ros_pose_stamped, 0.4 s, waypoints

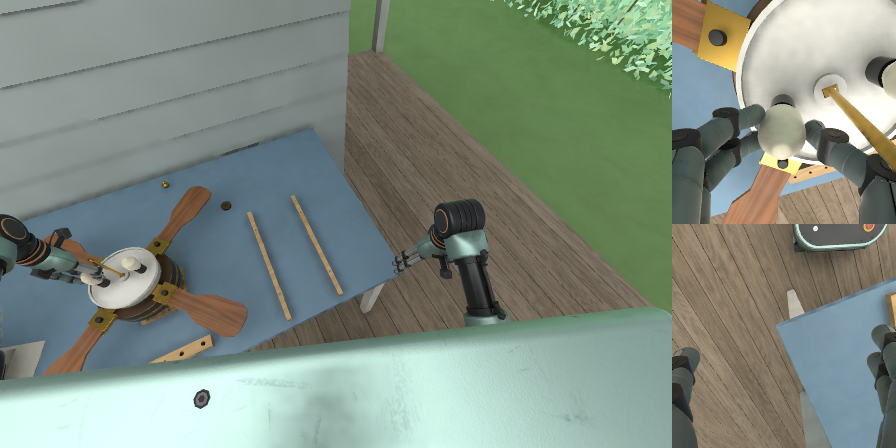R 358 -269 246, 0 0 -100, 0 100 0, 126, tips 0 -75 146, 12 74 147, -12 74 147. L 421 631 227, 0 0 -100, -10 -99 0, 28, tips 0 23 146, 12 -22 147, -12 -23 147. Base. Camera 119 -5 916, 50 -5 -87, -10 -99 0
right_pose: {position: {x: 0.3578, y: -0.2692, z: 0.2461}, orientation: {x: 0.000, y: -1.000, z: 0.000, w: 0.001}}
right_gripper: {position: 0.1261}
right_thumb: {thumb_x: 0.0000, thumb_y: -0.0749, thumb_z: 0.1456}
right_index: {index_x: 0.0115, index_y: 0.0737, index_z: 0.1467}
right_middle: {middle_x: -0.0115, middle_y: 0.0737, middle_z: 0.1467}
left_pose: {position: {x: 0.4207, y: 0.6307, z: 0.2275}, orientation: {x: -0.999, y: 0.052, z: 0.002, w: 0.002}}
left_gripper: {position: 0.0284}
left_thumb: {thumb_x: 0.0000, thumb_y: 0.0231, thumb_z: 0.1455}
left_index: {index_x: 0.0115, index_y: -0.0221, index_z: 0.1466}
left_middle: {middle_x: -0.0115, middle_y: -0.0226, middle_z: 0.1468}
base: {forward: 0.0000, left: 0.0000, turn_left: 0.000}

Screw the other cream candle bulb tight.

right_pose: {position: {x: 0.3578, y: -0.2694, z: 0.2461}, orientation: {x: 0.000, y: -1.000, z: 0.000, w: 0.001}}
right_index: {index_x: 0.0115, index_y: 0.0736, index_z: 0.1468}
right_middle: {middle_x: -0.0115, middle_y: 0.0736, middle_z: 0.1468}
left_pose: {position: {x: 0.4202, y: 0.6305, z: 0.2270}, orientation: {x: -0.959, y: 0.285, z: 0.002, w: 0.002}}
left_gripper: {position: 0.0113}
left_thumb: {thumb_x: 0.0000, thumb_y: 0.0132, thumb_z: 0.1423}
left_index: {index_x: 0.0115, index_y: -0.0153, index_z: 0.1446}
left_middle: {middle_x: -0.0115, middle_y: -0.0128, middle_z: 0.1446}
base: {forward: 0.0001, left: 0.0000, turn_left: 0.000}
